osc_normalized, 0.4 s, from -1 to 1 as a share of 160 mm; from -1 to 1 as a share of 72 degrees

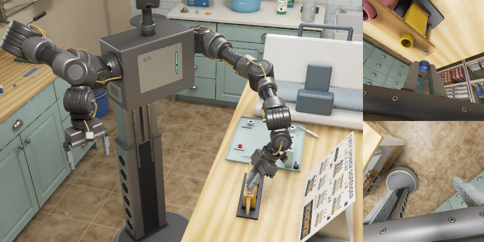R 418 -477 407, 0 0 -100, 0 -100 0, 110. L 630 45 166, -18 -46 -87, 93 -36 0, 19. Base. Camera 1488 -884 1230, -69 50 -53, 60 80 -3

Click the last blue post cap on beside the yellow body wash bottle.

[0.000, 0.000, 0.000, 0.000, 0.000, 0.000, -1.00, 0.003, -0.006, 0.001, 0.000, 0.000, 0.000, 0.84, 0.000, 0.000, 0.000]
